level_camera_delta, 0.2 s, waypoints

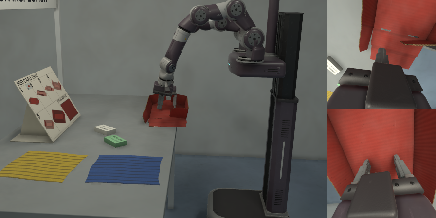R 28 562 2115, -1 97 -25, -100 0 4, 70. L -14 495 1890, -17 97 19, 98 17 1, 0. Base. Camera 580, 0 26 97, 100 -1 0

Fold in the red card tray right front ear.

R501506500500500500501 L459494498499499507500 B500500500
